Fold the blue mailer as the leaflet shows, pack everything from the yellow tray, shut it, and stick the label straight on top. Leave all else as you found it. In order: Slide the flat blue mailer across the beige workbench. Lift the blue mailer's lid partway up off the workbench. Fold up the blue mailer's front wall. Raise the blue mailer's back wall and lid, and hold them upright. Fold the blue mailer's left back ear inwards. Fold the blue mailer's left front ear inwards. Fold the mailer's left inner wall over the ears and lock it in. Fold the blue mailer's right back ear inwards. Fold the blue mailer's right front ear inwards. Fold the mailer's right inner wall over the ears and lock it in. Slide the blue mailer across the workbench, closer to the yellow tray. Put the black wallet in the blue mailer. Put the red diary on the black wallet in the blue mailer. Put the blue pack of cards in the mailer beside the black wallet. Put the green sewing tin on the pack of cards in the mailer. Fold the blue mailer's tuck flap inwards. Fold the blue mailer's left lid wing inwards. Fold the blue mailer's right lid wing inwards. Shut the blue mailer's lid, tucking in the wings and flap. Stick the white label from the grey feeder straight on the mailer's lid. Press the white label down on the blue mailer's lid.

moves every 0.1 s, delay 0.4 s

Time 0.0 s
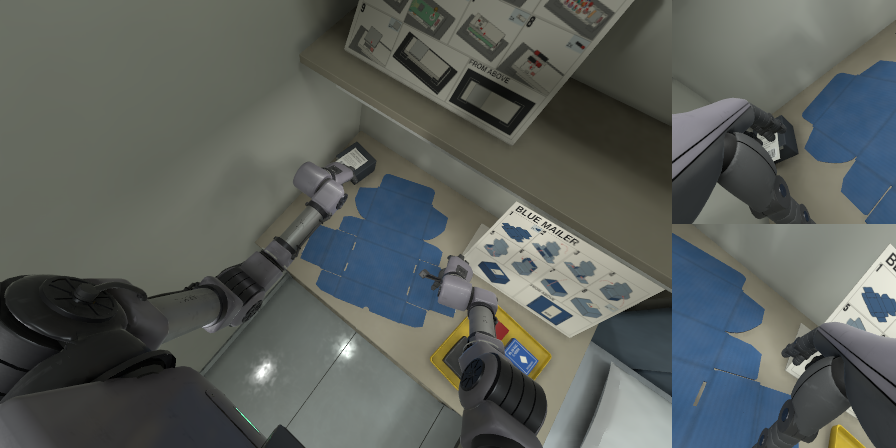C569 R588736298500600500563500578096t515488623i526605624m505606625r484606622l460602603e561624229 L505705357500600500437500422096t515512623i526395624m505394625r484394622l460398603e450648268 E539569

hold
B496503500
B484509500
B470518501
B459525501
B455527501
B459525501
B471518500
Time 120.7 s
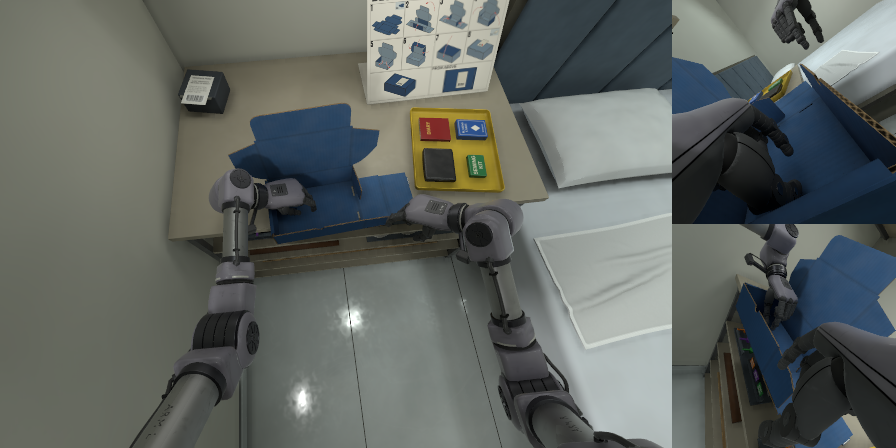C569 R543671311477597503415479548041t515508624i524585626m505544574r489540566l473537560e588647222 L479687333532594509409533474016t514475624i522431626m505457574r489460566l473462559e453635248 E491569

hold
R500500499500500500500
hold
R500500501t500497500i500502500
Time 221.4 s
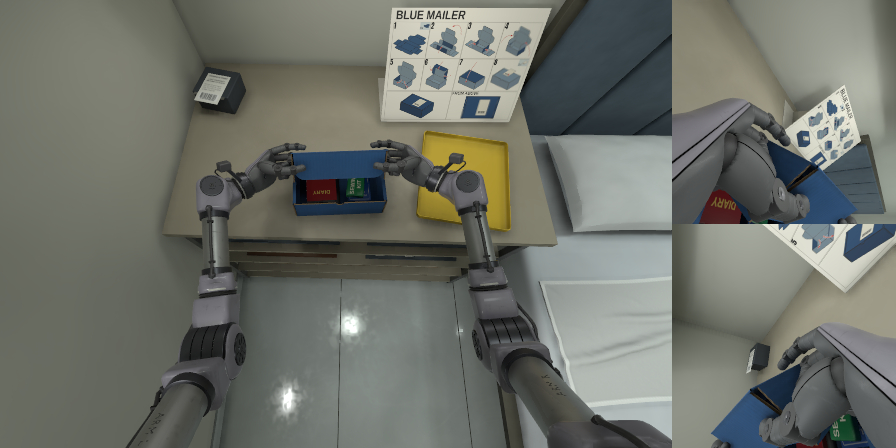C569 R526653352400493500498535594039t515510624i524584626m505544575r489540566l473537560e578644246 L479653350599493508505465406039t515490624i524416626m505457575r489460567l473462560e447639242 E491569

R498509493514501487500t500501500 L502509494512499514500t499498500
R499509494513501485500 L501508494512499515500
R500509494512502485500m500499500 L500509494512498516500t500499500
R501509495512503486500i500499500 L500509495511497516500t500499500m500500499
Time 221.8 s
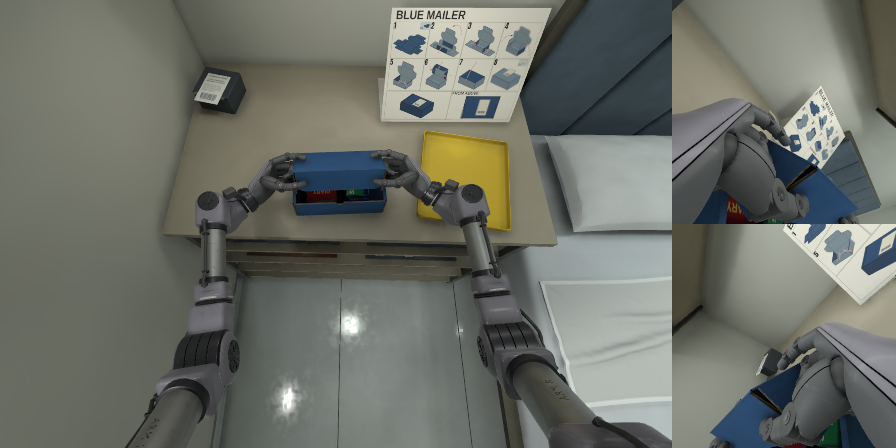C569 R526659347400495498498509600039t515510624i524584626m505544575r489540566l473537560e580644243 L479659345600495506506491401038t515490624i524416626m505457575r489460567l473462560e444641239 E491569

R501509495511504486500t499500500 L500509495510496515500
R501508495510504487500 L499508495509496513500t499499500i500502500
R501506497507503491500i500498500 L499506497507498509500
R500503499504501496500t500500499 L499503499503499504500t500499500
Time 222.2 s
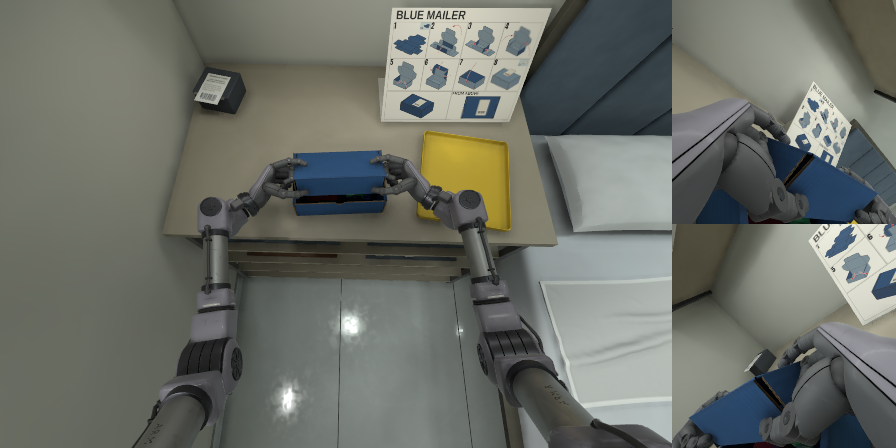C569 R526663345401515501500491600039t515511624i524585626m505544574r489540566l473537560e579646240 L479663343598515509507509401038t515489624i524415626m505457575r489460567l473462560e445643236 E491569

R500501500t501504500i500495500 Lt501493500i500507500m500500499r500500498l500500499
Rt501510500i499490500m500500497r500500497l500500498 Lt501487499i499512499m500500497r500500497l500500497
Rt501513499i499488499 Lt501483498i499516498
Rt500506500i499492500m500500498r500500498 Lt500490499i499510499l500500499
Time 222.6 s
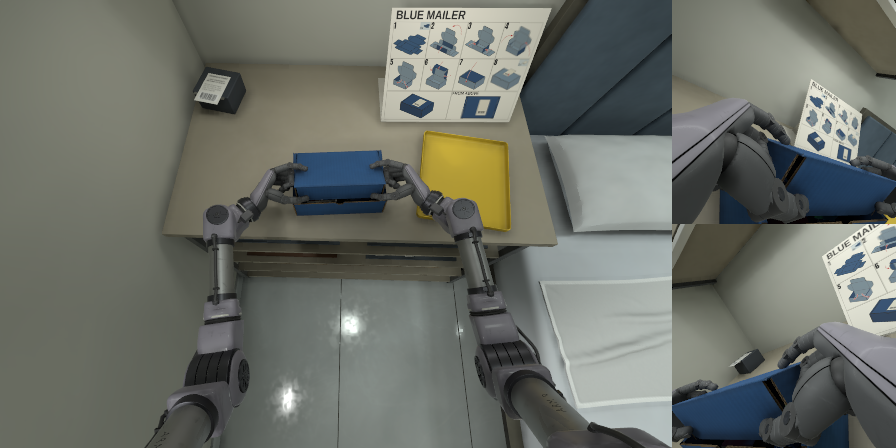C569 R526667343405531509502477597039t515510624i524585626m505543574r489540566l473537560e578647235 L479667342594531516509523403039t515490624i524415626m505456574r489460567l473462560e448645232 E491569

R502501499500497499500t500497500i500501500m500500502r500500502l500500501 L498500499500503501500t500502500i500500501m500500501r500500501l500500501
R503501499498495498500t500492500i501506500l500500502 L497500499499505502500t501509501i501494501m500500502r500500502l500500502
R503499499493496497500t500492500 L496499498493504503500
R503497497488499495500t500495500i500503500 L497497497488501504500t500505500i500496499
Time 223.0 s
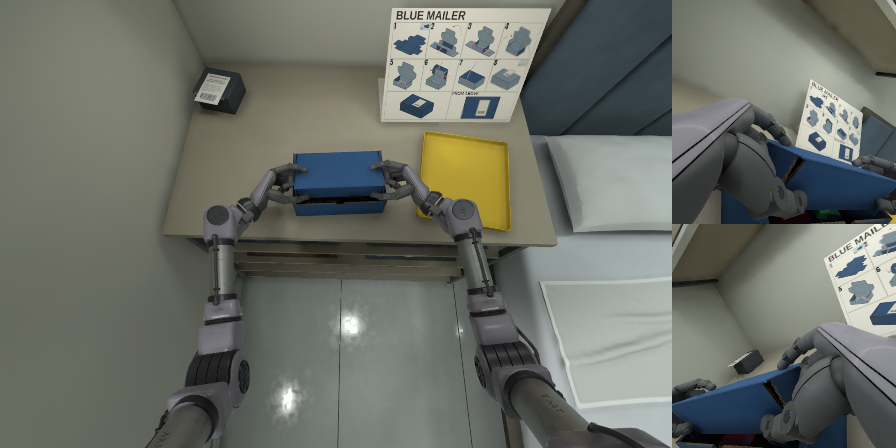C569 R526667344406532509501476597031t515516624i524581626m505543572r489540564l473537558e578647235 L479667342593532517509524403031t515484624i524420626m505456572r489460564l473462557e448645231 E491569

R503496496486500494500t500498500i500502500 L498496496485500505500
R503497495486501494500t500497500i500504500 L498497495485499504500t500503500i500497500
R503499496486501496500t500492500i501506500 L497498495486499503500t500508500i501494500
R503501494487500497500t500489500i501510500 L498501494487500502500t500511500i501490500m500500501
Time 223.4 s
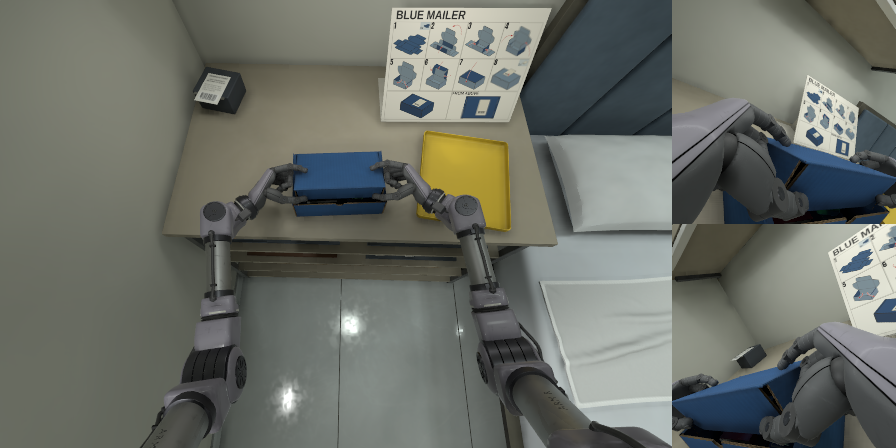C569 R527667343406534504496479598039t515510624i524584626m505543574r489540566l473537559e579647237 L478667341593534511504521402038t515490625i524416626m505456573r489460565l473462559e447644233 E491569

R503503494489500498500t500492500i501509499 L498503494489500502500t500508500i501491500
R502504495492500499500i501507499 L499504495492500501500i501493500
R501506495492500499500 L500506495492500500500
R500507495491500499500i500501500 L500507495491500499500
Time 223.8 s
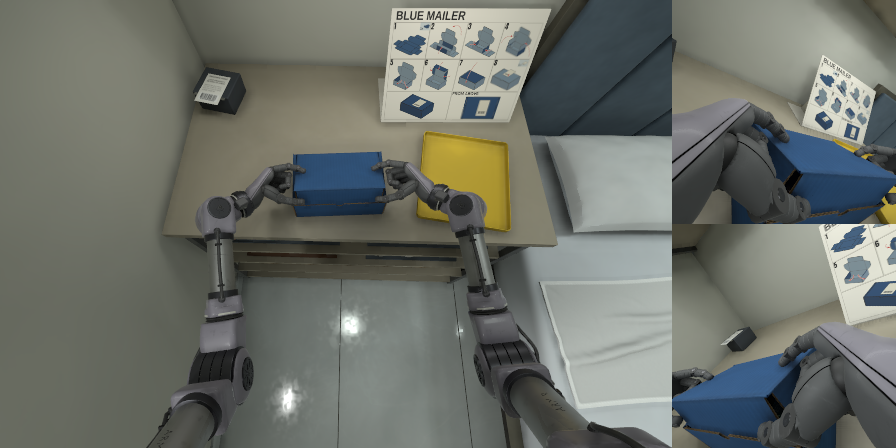C569 R528666341409541497496499600047t515505624i524590626m505543574r489540566l473537560e578647236 L477666339591541504504501400046t515495625i524410626m505456573r489460566l473462559e450644233 E491569

R500508497494500500500i500499500 L500508497i500501500
R500509498i500497501 L500509498498501500500i500503500l500501501
R501509498i499496501 L500509498i500504500
R500507498i499495501 L500507498
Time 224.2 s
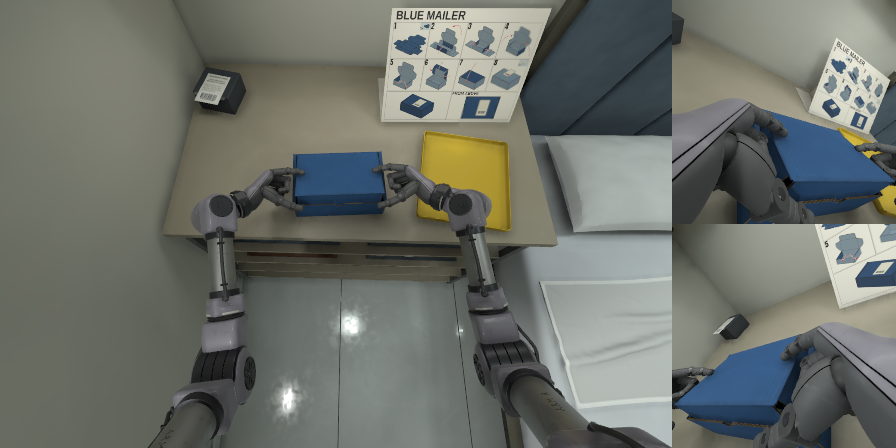C569 R529668339410542491496512599059t515497624i525600625m505543574r489540566l473537560e578647236 L476667337591542499504488401059t515503625i525400626m505456574r489460566l473462559e451644233 E491569

R500504499 Li500504500
Ri499495501
Li500503500
Ri499496501
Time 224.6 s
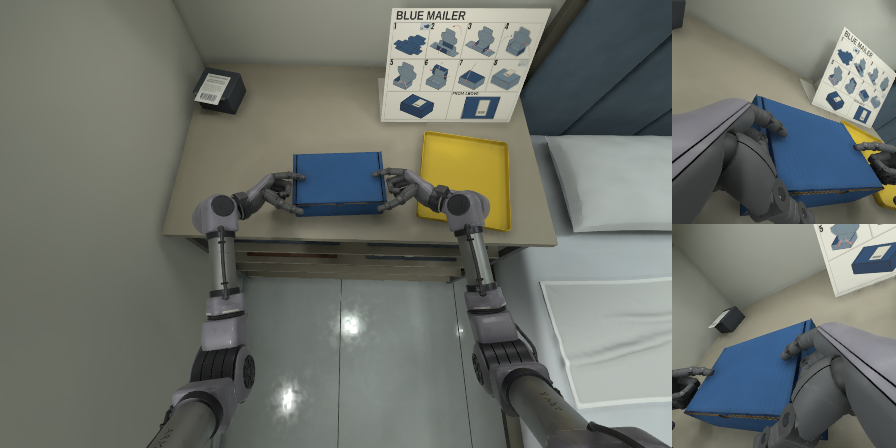C569 R529671338410541489496517598059t515497624i525600625m505543574r489540566l473537560e577647236 L476671336591542496503483402059t515503625i525401625m505456574r489460566l473463560e451644233 E491569

Ri499496500
hold
R501500499 L499498499
R503495499 L493488499
R506490499 L487479500501499501500i500499500
R507486501i500501500 L482474505504498503500
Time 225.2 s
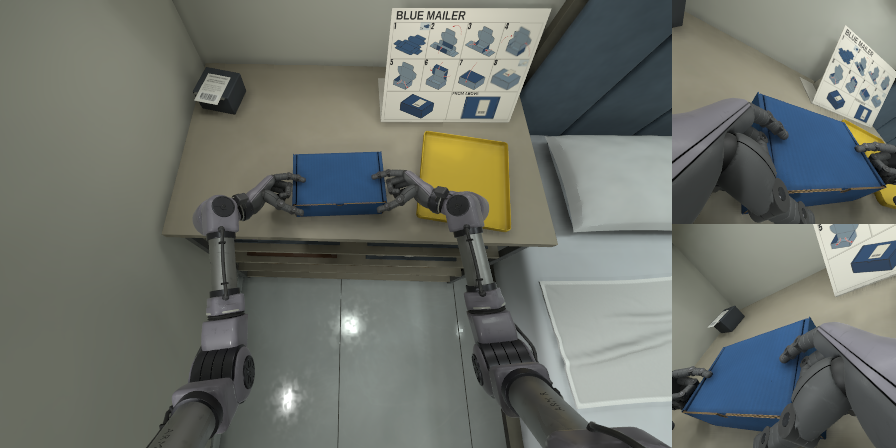C569 R529671338410541489496517599057t515497624i525595626m505543574r489540566l473537560e577647236 L476671336591542496503483402057t515503625i525405625m505456574r489460566l473463560e451644233 E491569

R508485501i500502500 L481477509508496506500
R510484501 L480482511511495508500
R511484500 L482488511512494509500
R513483500 L483490513513494509500
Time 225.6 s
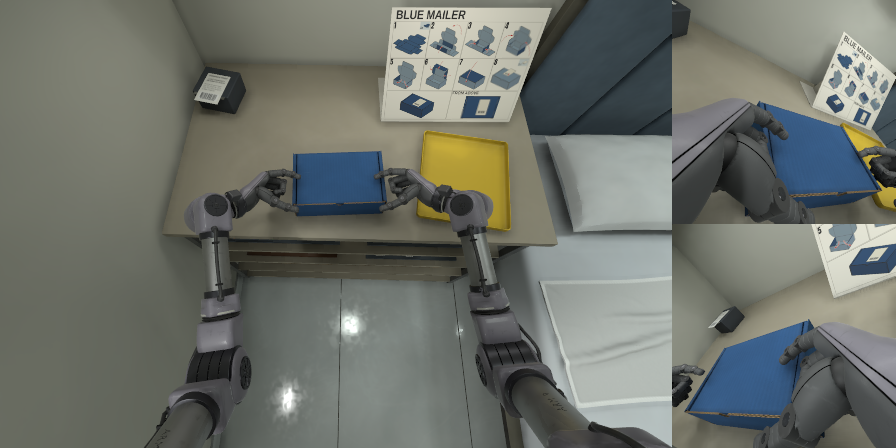C569 R531670337410542489496517598056t515497624i525593626m505543574r489540566l473537560e579647236 L474667336591542497504483401057t515503625i525406625m505456574r489460566l473463560e449644233 E491569

R515482501 L484491513513494510500
R517482502 L484490514513494510500
R517483501 L484491513513494509500
R517484501 L484491513513494509500
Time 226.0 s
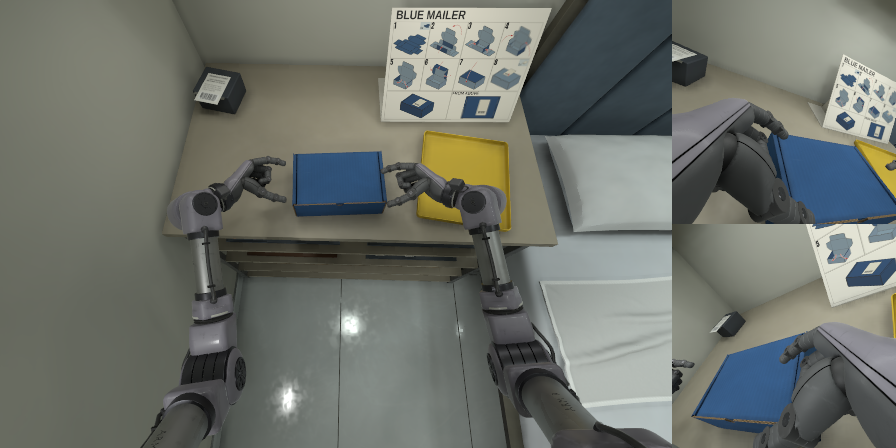C569 R535663338410542489496517598057t515497624i525595626m505543574r489540566l473537560e584646236 L465659341585552511513500401057t515503625i525405625m505456574r489460566l473463560e447644233 E491569

R515485500 L484492512513494509500
R513487500 L486492511512494509500
R510490500 L488494509510495507500
R505495500 L494497505505498504500
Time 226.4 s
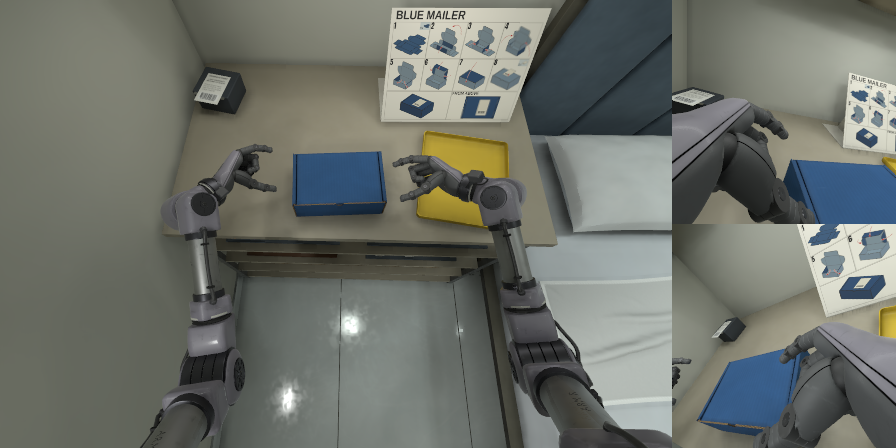C569 R541656338410542489496517598057t515497624i525595626m505543574r489540566l473537560e592643237 L459656346577559525519518403057t515503625i525405625m505456574r489460566l473463560e446644232 E491569

hold
R500500500
L500500500
hold
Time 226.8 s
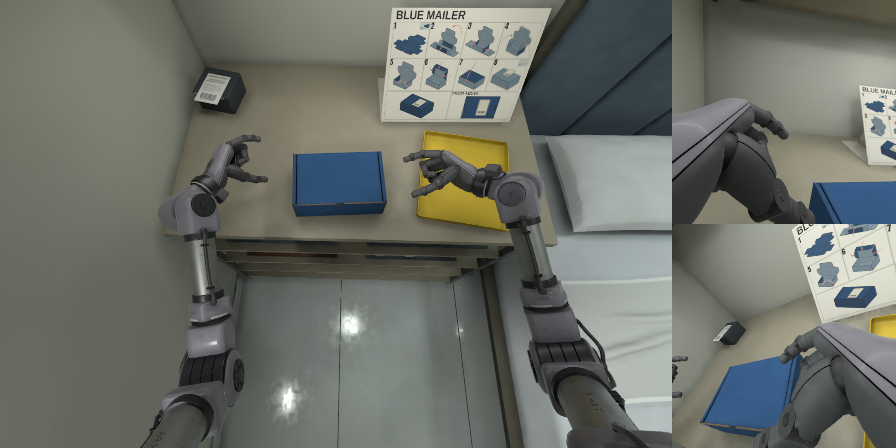C569 R547651338410542489496517598057t515497624i525595626m505543574r489540566l473537560e599639238 L452653352566562542523537410057t515503625i525405625m505456574r489460566l473463560e446645232 E491569

hold
B500500498
B500501491
B500503482
B500505472
B499506463
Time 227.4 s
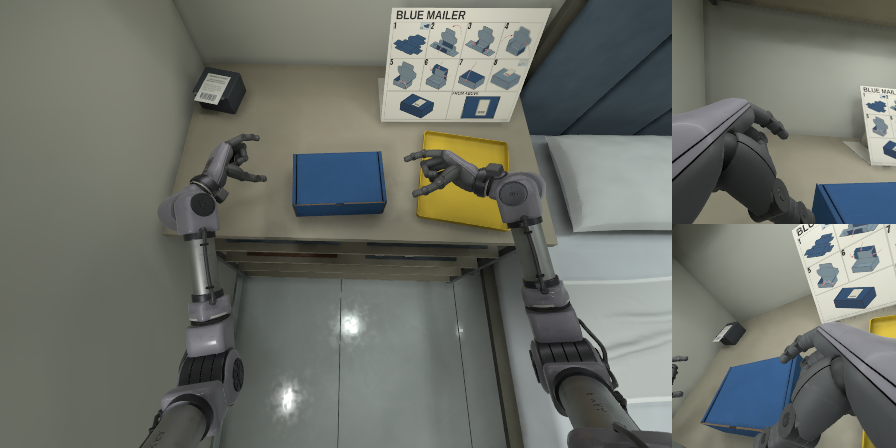C569 R547650338410541489496517598057t515497624i525595626m505543574r489540566l473537560e599639238 L452653352566562542522537410057t515503625i525405625m505456574r489460566l473463560e446645232 E491569

B499508455
B499509447
B500510439
B500511432
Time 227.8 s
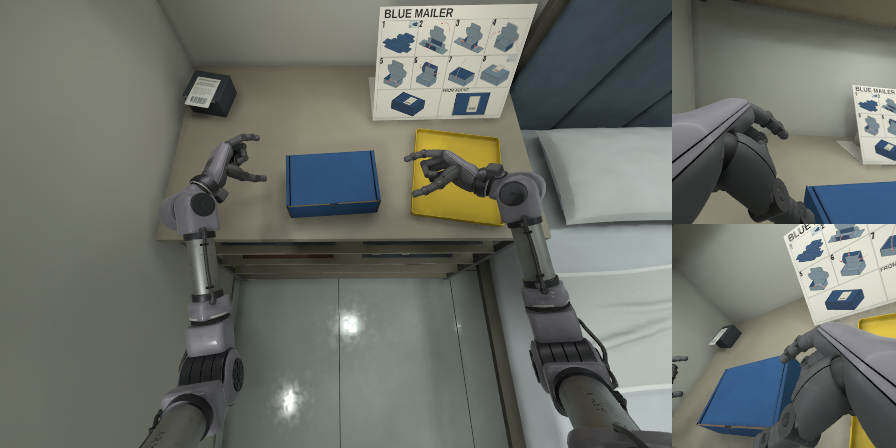C569 R547650338410541489496517598057t515497624i525595626m505543574r489540566l473537560e599639238 L452653352566562542522537410057t515503625i525405625m505456574r489460566l473463560e446645232 E491569

B500512427
B500513423
B500514419
B499515415
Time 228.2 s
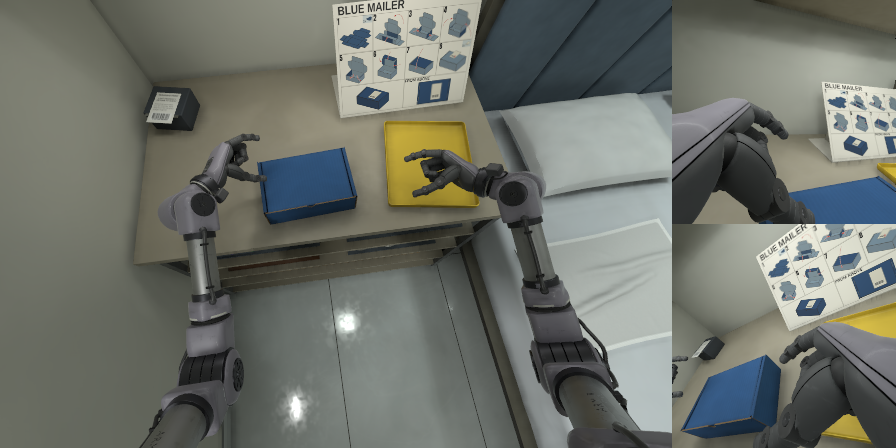C569 R547650338410541489496517598057t515497624i525595626m505543574r489540566l473537560e600639238 L452653352566562542522537410057t515503625i525405625m505456574r489460566l473463560e446645232 E491569

B499515413
B500515412
B500514412
B500514414
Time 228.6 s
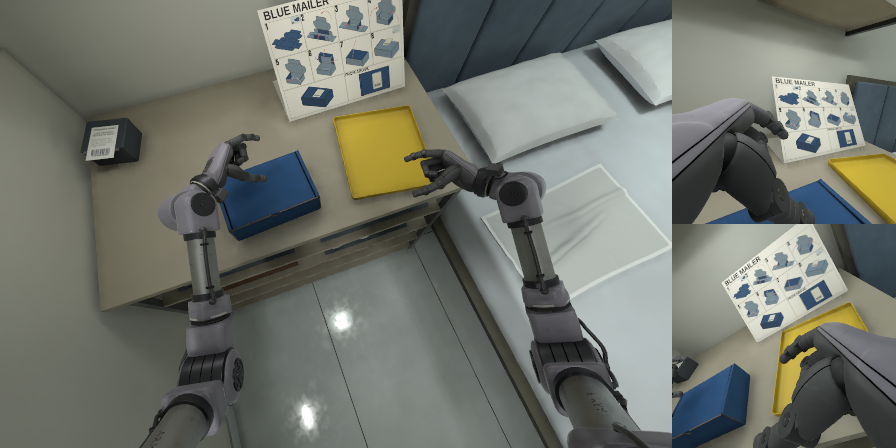C569 R547650338410541489496517598057t515497624i525595626m505543574r489540566l473537560e600639238 L452653352566562542522537410057t515503625i525405625m505456574r489460566l473463560e446645232 E491569

B500514417
B500514419
B499512425
B499511429
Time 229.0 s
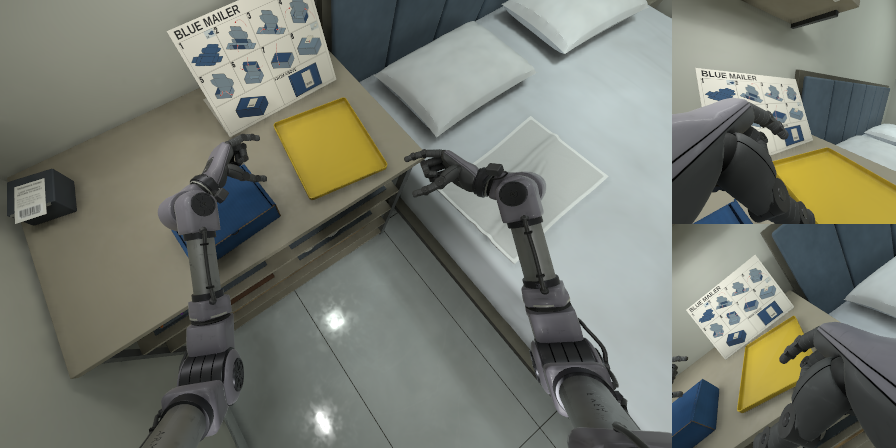C569 R547650338410541489496517598057t515497624i525595626m505543574r489540566l473537560e600639237 L452653352566562542522537410057t515503625i525405625m505456574r489460566l473463560e446645232 E491569

B500511435
B500510442
B500509450
B499507459
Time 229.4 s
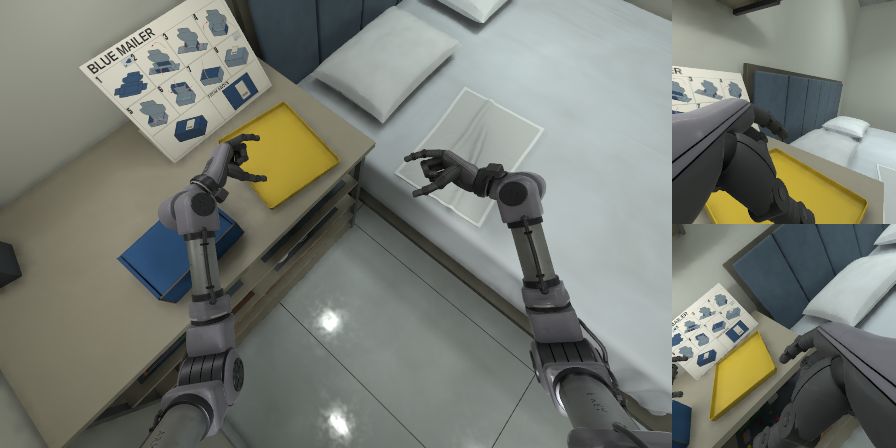C569 R547650338410541489496517598057t515497624i525595626m505543574r489540566l473537560e600639237 L452653352566562542522537410057t515503625i525405625m505456574r489460566l473463560e446645232 E491569

B499505468
B500504477
B500502486
hold
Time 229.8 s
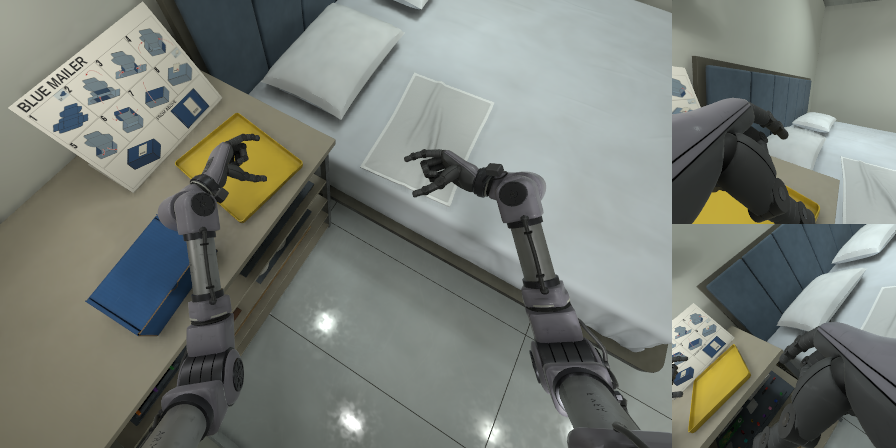C569 R547650338410541489496517598057t515497624i525595626m505543574r489540566l473537560e600639237 L452653352566562542522537410057t515503625i525405625m505456574r489460566l473463560e446645232 E491569

hold
hold
hold
hold
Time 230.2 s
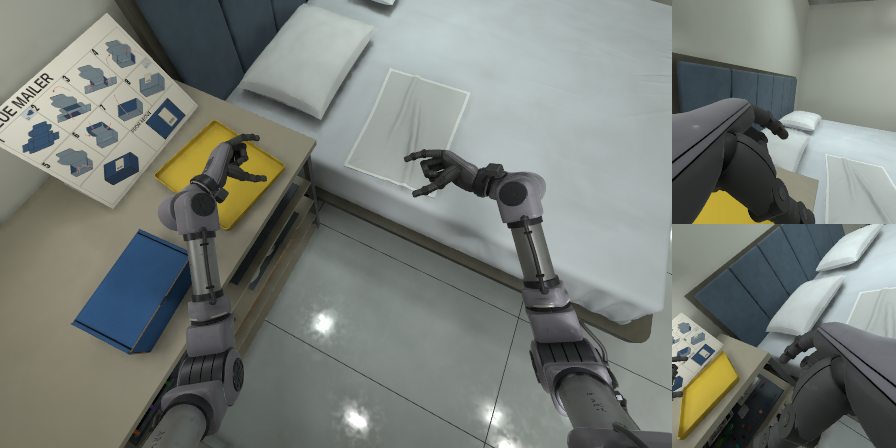C569 R547650338410541489496517598057t515497624i525595626m505543574r489540566l473537560e599639238 L452653352566562542522537410057t515503625i525405625m505456574r489460566l473463560e446645232 E491569

hold
E504499
E521496
E551490
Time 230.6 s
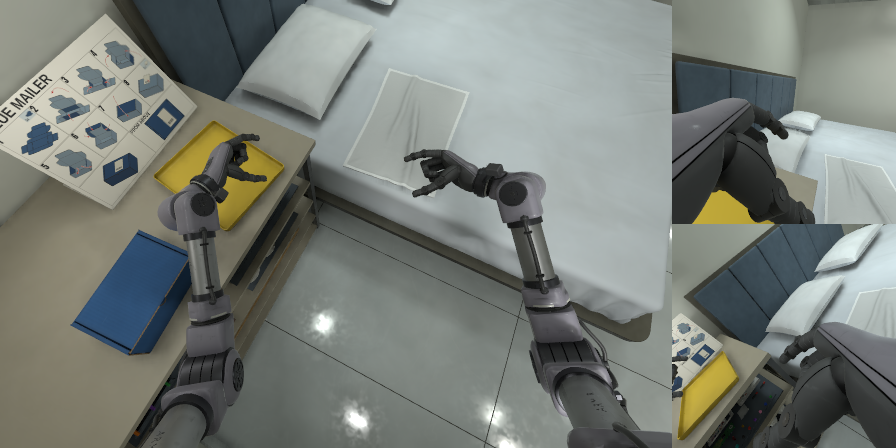C569 R547650338410541489496517598057t515497624i525595626m505543574r489540566l473537560e599639238 L452653352566562542522537410057t515503625i525405625m505456574r489460566l473463560e446645232 E491569

E586483
E617477
E637473
E643471
E634473
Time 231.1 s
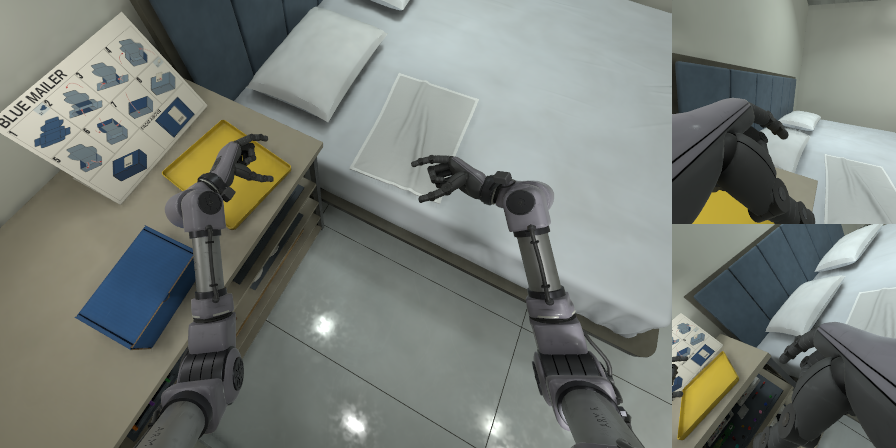C568 R554651334409541495503517598057t515497624i525595626m505543574r489540566l473537560e599639231 L460653355569562537516537409057t515503625i525405625m505456574r489460566l473463560e445645236 E495568

E613477
E578484
hold
hold
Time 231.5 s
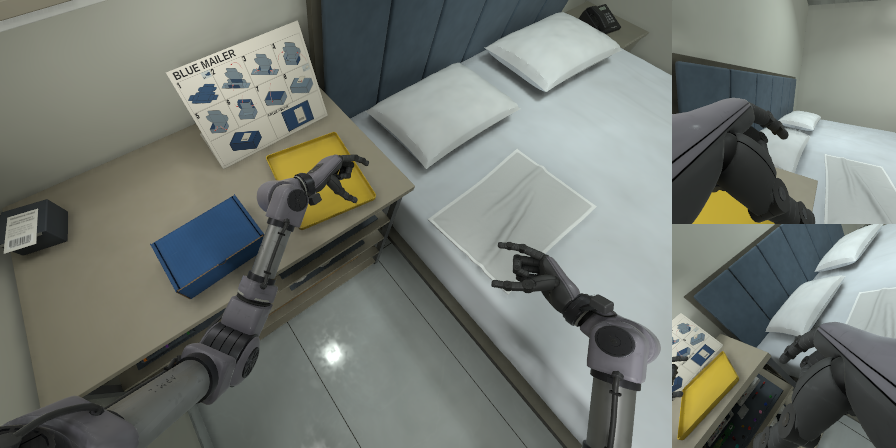C563 R596652294418541540551517585057t515497624i525595626m505543574r489540566l473537560e585641181 L524655357578562499469537412057t515503625i525405625m505456574r489460566l473463560e453646260 E525562

hold
hold
hold
hold
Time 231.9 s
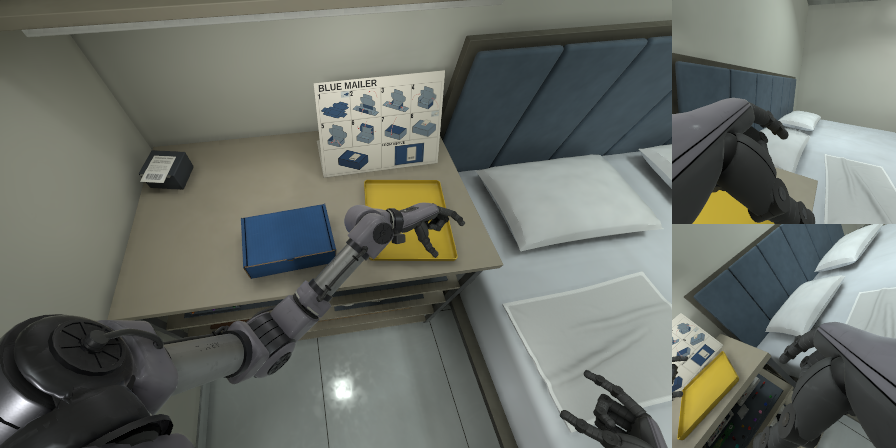C558 R612654251440541569579517558057t515497624i525595626m505543574r489540566l473537560e558642151 L570656337572562469438537431057t515503625i525405625m505456574r489460566l473463560e467648275 E547558

hold
Lm500500501
Lt500502500i500497501m500499512
Lt500506499i501494500m500486534
Lt500508498i501492499m500463546
Lt500507498i501493498m500443537
Lt500505499m500455518
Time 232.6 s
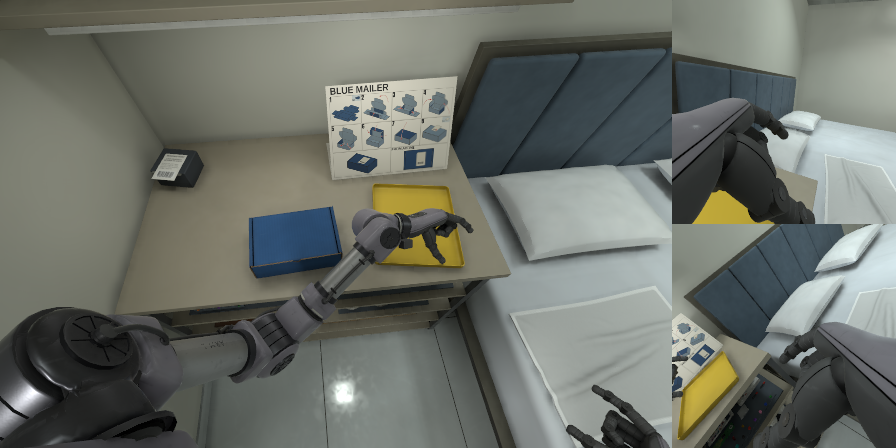C558 R612654248442541570581517557057t515497624i525595626m505543574r489540566l473537560e556642150 L572656336571562467436537432057t515503625i525405625m505456574r489460566l473463560e468648276 E549557

Lm500473503
Lm500488499
hold
Lm500496500
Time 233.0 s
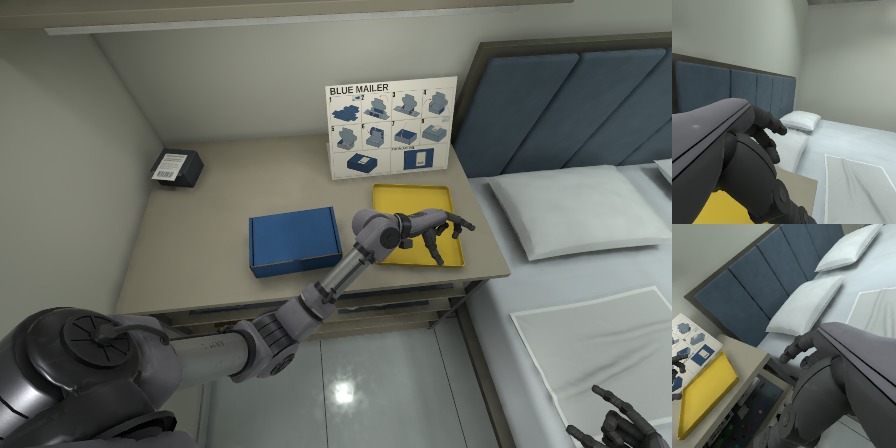C558 R612654248442541570581517557057t515497624i525595626m505543574r489540566l473537560e556642150 L572656336571562467436537432085t515510623i526396625m505424622r489460566l473463560e468648276 E549557

hold
hold
hold
hold
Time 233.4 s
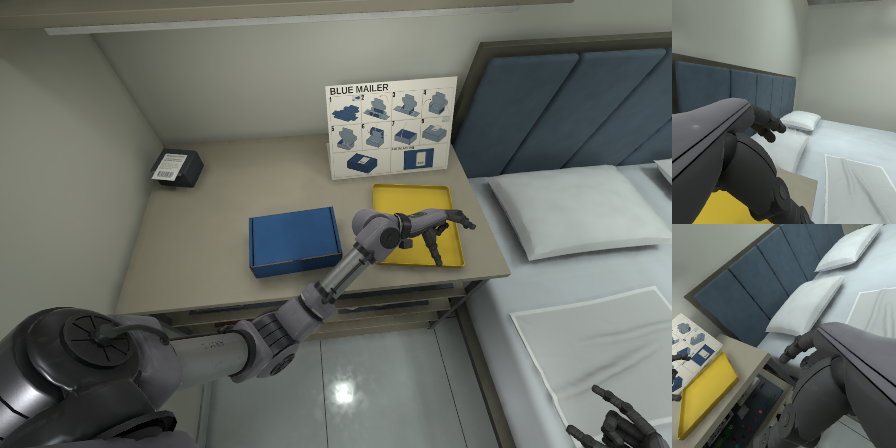C558 R612654248442541570581517557057t515497624i525595626m505543574r489540566l473537560e556642150 L572656336571562467436537432096t515513623i526394624m505395625r489460566l473463560e468648276 E549557

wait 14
L483501507502496502500t500495501i500503501m500501500
L466502515504493504500t500491501i499509501m500504500
L453504520506490506500t500489501i499512501m500508500
L450503523506489506500t500489500i499512500m500510500
L449503523506489506500t500489500i499511500m500511500
L450503523506489506500t500489500i499511500m500511500
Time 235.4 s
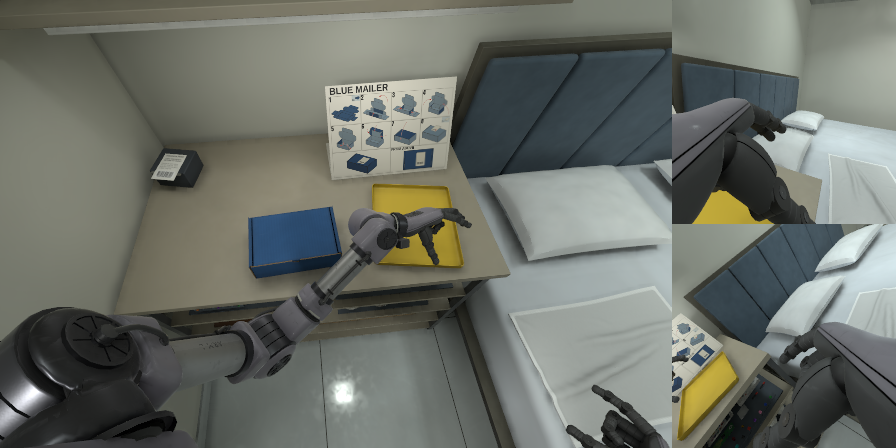C558 R612654248442541570581517557057t515497624i525595626m505543574r489540566l473537560e556642150 L568656338571564471438537431096t515510624i526396624m505394625r489460566l473463560e467649276 E549557

L448504523507489507500t500489500i499511500m500511500
L450504522507489507500t500489500i499511500m500511500
L449504522507489507500t500488500i499511500m500511500
L449503521506489506500t500490500i500505500m500511500
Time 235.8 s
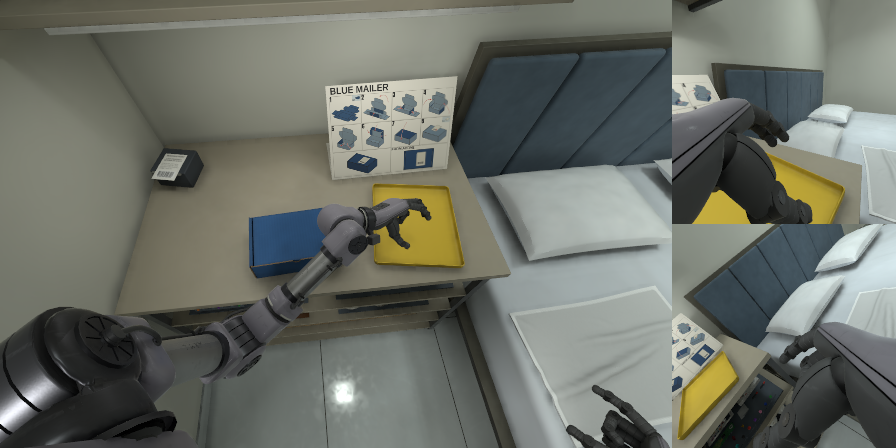C558 R612654248442541570580517557057t515497624i525595626m505543574r489540566l473537560e556642150 L548658347569572487446538425072t515496624i524411625m505406625r489460566l473463560e451652276 E549557

L449504520506489506500t500498500i500504500m500511500
L448504519506488506500t500498500i500503500m500505500
L448504518507488507500t500502500i500500501m500499500
L447504517507488507500t501490499i500504500m500503499r500500499l500499499
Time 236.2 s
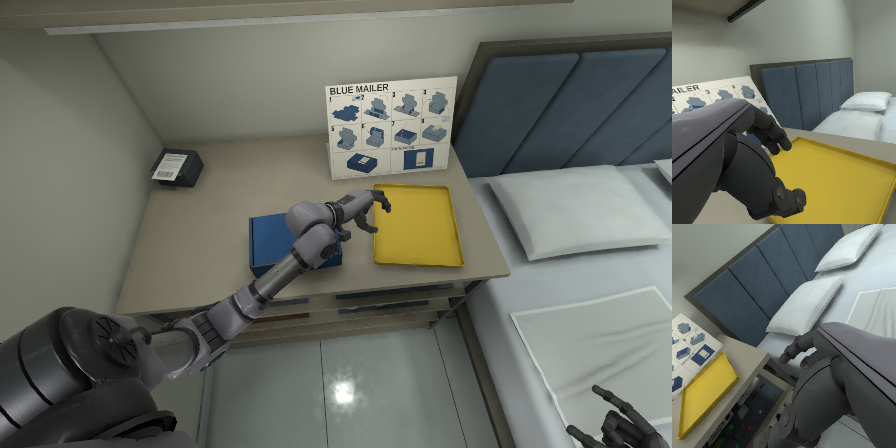C558 R612654248442541570580517557057t515497624i525595626m505543574r489540566l473537560e556642150 L527660357562578504454541421045t515482624i523425625m505420625r489460566l473463560e433652278 E549557

L447505516507489507500t500500501i500501500m500502500r500500501
L447505516507489506500t500499500i500503499m500501500
L447505516507488506500i500499500m500500501r500500501l500500501
L446505516506488506500
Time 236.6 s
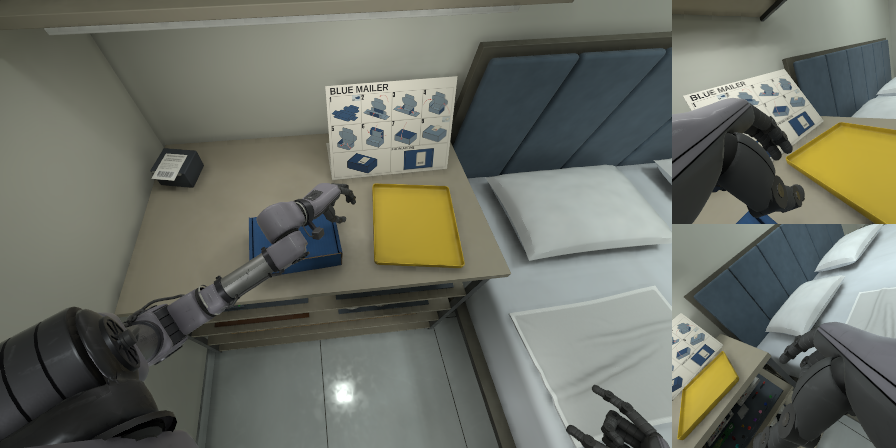C558 R612654248442541570580517557057t515497624i525595626m505543574r489540566l473537560e556642150 L505661365553582521463544418039t515480624i523427626m505426625r489460566l473463560e414647280 E549557

L446504515506488507500m500501500
L446504514507488507500
L447504513507488506500
L446505511506488506500
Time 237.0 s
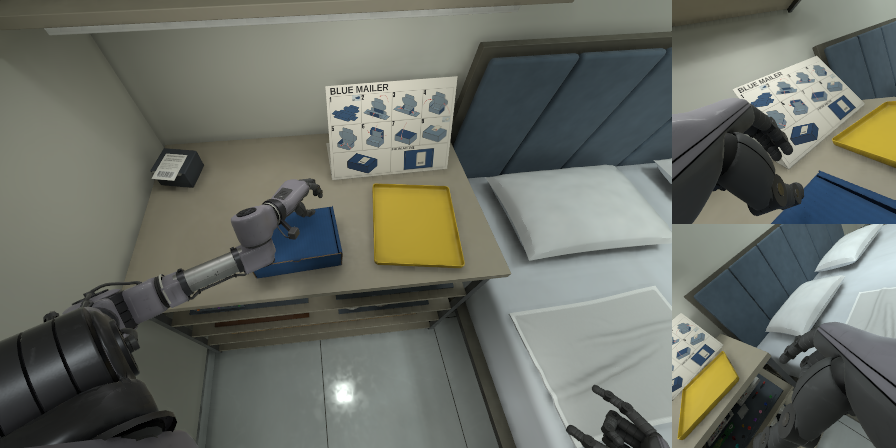C558 R612654248442541570580517557057t515497624i525595626m505543574r489540566l473537560e556642150 L483663372541584536472549418035t515478624i523429625m505428625r489460566l473462559e394635284 E549557

L445504511506489506500
L446504510507489506500
L446504510507488506500
L445505509506488506500
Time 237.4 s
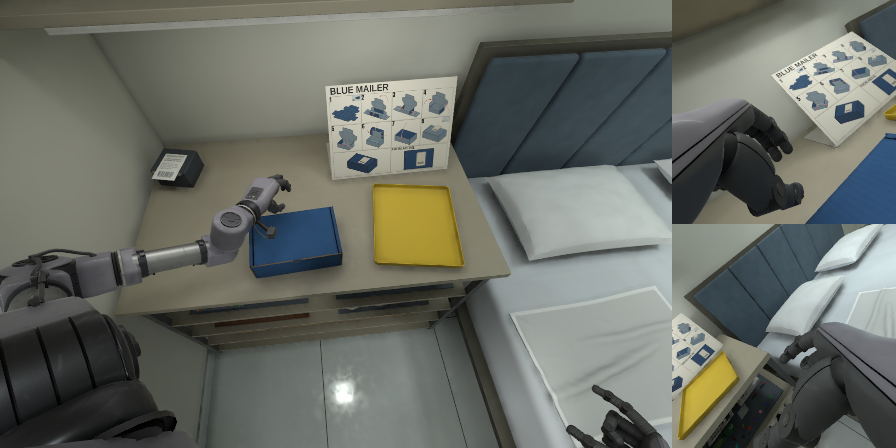C558 R612654248442541570580517557057t515497624i525595626m505543574r489540566l473537560e556642150 L460665378526583549480554418035t515478624i523428625m505429625r489460566l473462560e379615292 E549557

L445505509506488507500
L445504509506488507500
L445505506506487507500
L445505505506488506500
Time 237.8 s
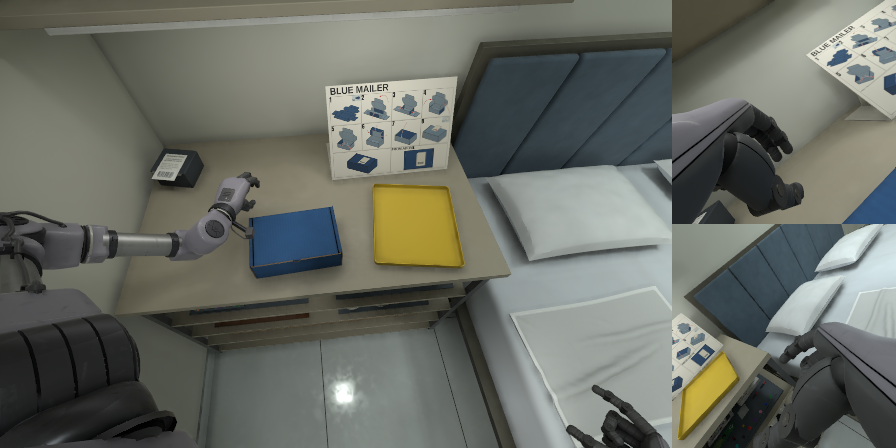C558 R612654248442541570580517557057t515497624i525595626m505543574r489540566l473537560e556642150 L437666383510579560488561421035t515478624i523428625m505429625r489460566l473462560e374597300 E549557

L445506504506488506500
L445505504506488507500
L445505503507488507500
L444505503507488507500
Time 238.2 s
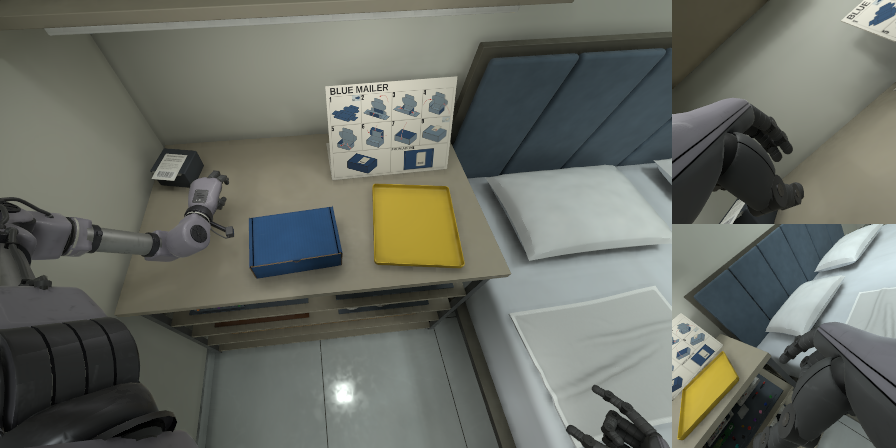C558 R612654248442541570580517557057t515497624i525595626m505543574r489540566l473537560e556642150 L414668386493574567495567426035t515478624i523428625m505429625r489460566l473462560e373590302 E549557

L445505502506489506500
L445505503506489506500
L445505503506489506500
L448507505506489506500
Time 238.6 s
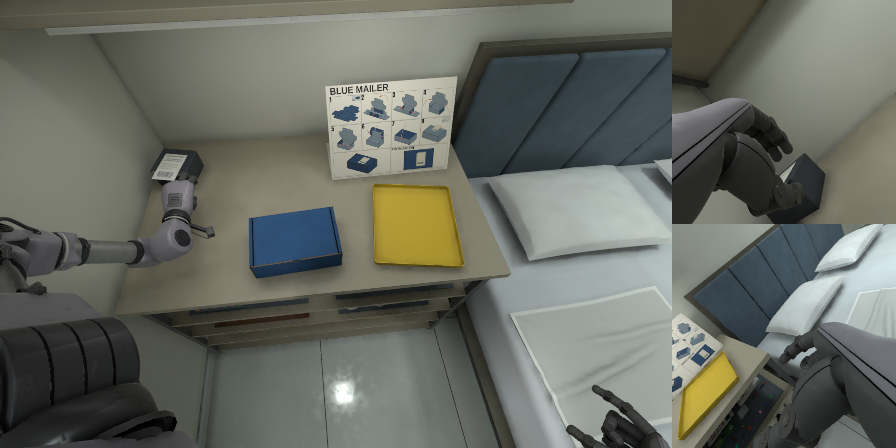C558 R612654248442541570581517557057t515497624i525595626m505543574r489540566l473537560e556642150 L391670388475566571500573432035t515478624i523428625m505429625r489460566l473462560e370595296 E549557

L465511515505492505500
L483516524503495503500
L497513519
hold
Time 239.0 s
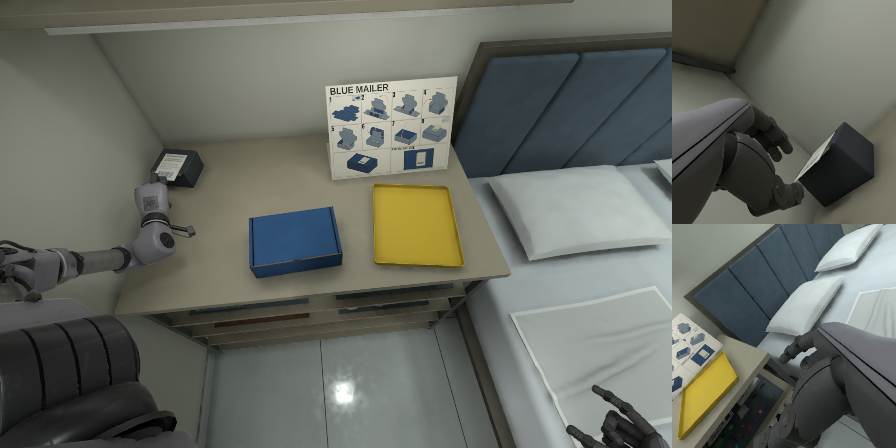C558 R612654248442541570581517557057t515497624i525595626m505543574r489540566l473537560e556642150 L368671389459557571504579438035t515478624i523428625m505429625r489460566l473462560e370603290 E549557

hold
hold
L501499509
L502500518
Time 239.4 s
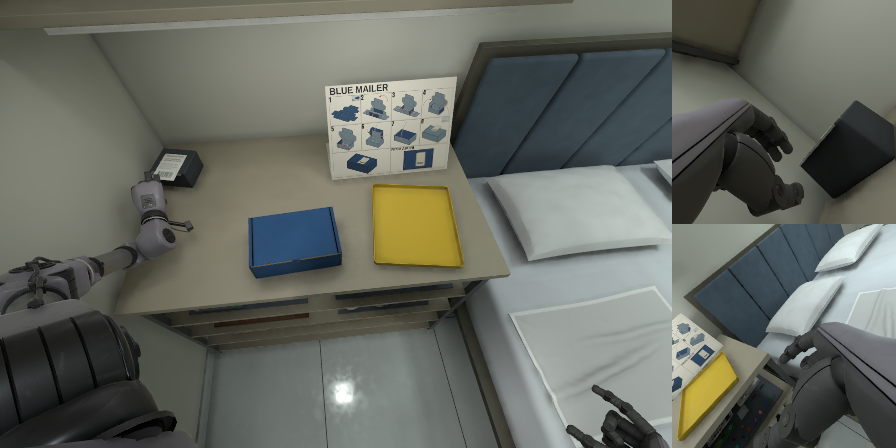C558 R612654248442541570581517557057t515497624i525595626m505543574r489540566l473537560e556642150 L360676396452553570504581442035t515478624i523428625m505429625r489460566l473462560e378616289 E549557

L502499523
L502500521
L502500521
L502500520
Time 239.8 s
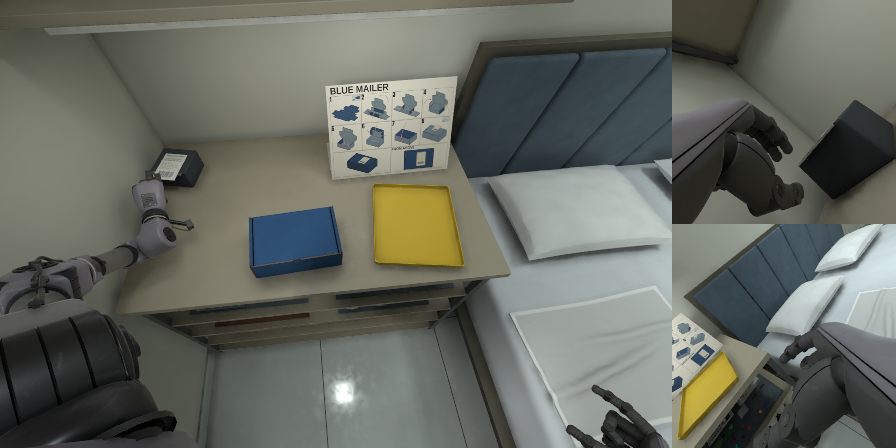C558 R612654248442541570581517557057t515497624i525595626m505543574r489540566l473537560e556642150 L360676398453553570504581442035t515478624i523428625m505429625r489460566l473462560e379617290 E549557

L501499513
hold
hold
hold
